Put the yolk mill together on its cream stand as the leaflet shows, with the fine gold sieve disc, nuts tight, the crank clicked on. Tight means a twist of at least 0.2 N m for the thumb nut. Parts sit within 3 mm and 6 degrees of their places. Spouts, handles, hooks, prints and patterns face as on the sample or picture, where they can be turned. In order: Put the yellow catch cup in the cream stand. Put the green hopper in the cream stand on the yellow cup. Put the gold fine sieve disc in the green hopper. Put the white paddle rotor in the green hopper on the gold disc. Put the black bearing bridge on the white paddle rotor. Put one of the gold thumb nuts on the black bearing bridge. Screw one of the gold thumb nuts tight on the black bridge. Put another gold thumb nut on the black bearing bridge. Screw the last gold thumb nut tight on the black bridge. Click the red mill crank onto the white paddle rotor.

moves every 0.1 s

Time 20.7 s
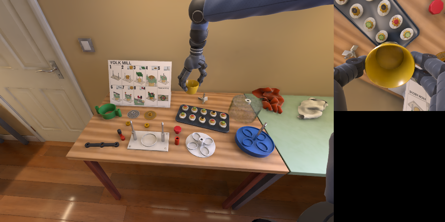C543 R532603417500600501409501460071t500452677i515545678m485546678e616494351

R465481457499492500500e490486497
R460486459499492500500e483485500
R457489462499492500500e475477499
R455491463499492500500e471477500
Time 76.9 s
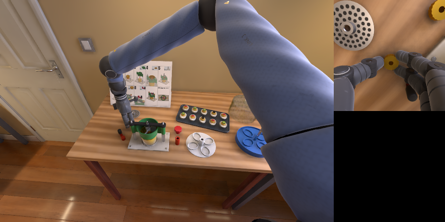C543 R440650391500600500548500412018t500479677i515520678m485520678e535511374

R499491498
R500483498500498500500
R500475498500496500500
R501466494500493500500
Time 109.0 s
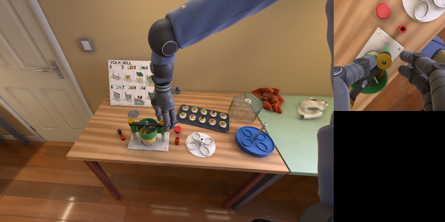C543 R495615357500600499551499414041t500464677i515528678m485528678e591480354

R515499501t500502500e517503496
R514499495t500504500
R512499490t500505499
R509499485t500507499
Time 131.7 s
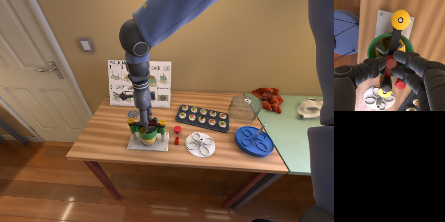C543 R474615360500600499496501600009t500483676i515516678m485515677e564466350

R499499499500504500500i500496499
R499499499500503500500
hold
hold
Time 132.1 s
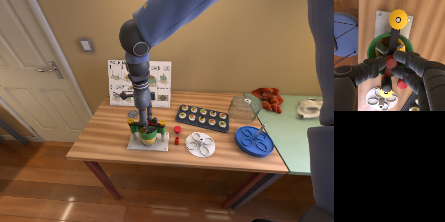C543 R474615360500600499500501600010t500483676i515516678m485515677e564466351

Rt500504499i500497499m500497499
Rt500501500i500499500m500499500
Rt500499500i500501500m500501500
Rt500498500i500502500m500502500
Rt500497500i500504500m500504500
Rt500496500i500505500m500505500
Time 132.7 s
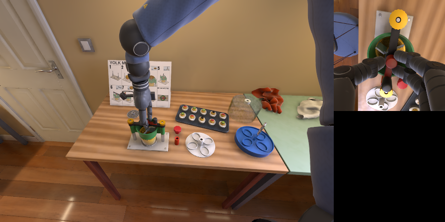C543 R474615360500600499500501600014t500481677i515518678m485516677e564466351

Rt500495500i500507500m500508501
Rt500496500m500508501
Ri500502500m500504500
Rm500501500
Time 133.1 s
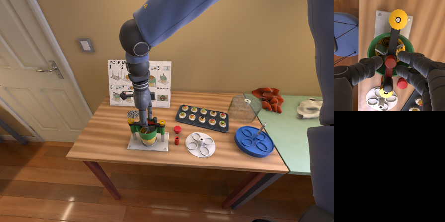C543 R474615360500600499500501600026t500476677i515524678m485524678e564466351

Rm500499500
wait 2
R499490498
R499480498
R500470498e509485486
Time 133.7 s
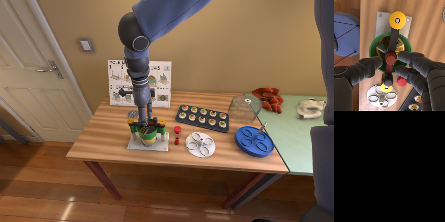C543 R474609360500600499500501600026t500475677i515524678m485524678e566464349

R500467499e509483484
R499466499
R498470499
R498474499
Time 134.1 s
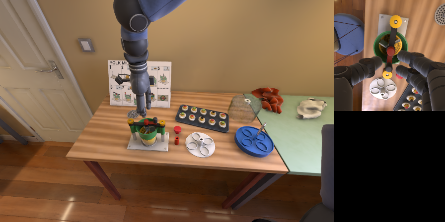C543 R474596360500600499500501600026t500475677i515524678m485523678e569457342

R499480499
R499488499
hold
hold
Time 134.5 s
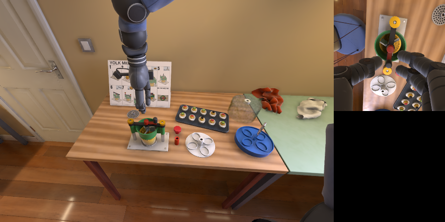C543 R474592360500600499500501600026t500475677i515524678m485523678e571455339

hold
hold
hold
hold
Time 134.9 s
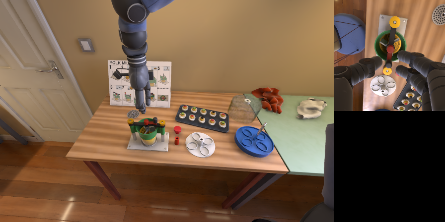C543 R474592360500600499500501600026t500475677i515524678m485523678e571455339

hold
hold
hold
hold
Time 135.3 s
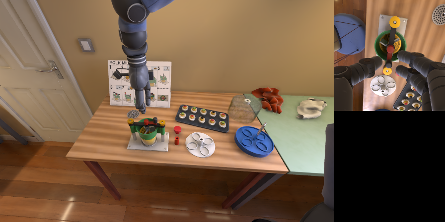C543 R474592360500600499500501600026t500475677i515524678m485523678e571455339

done
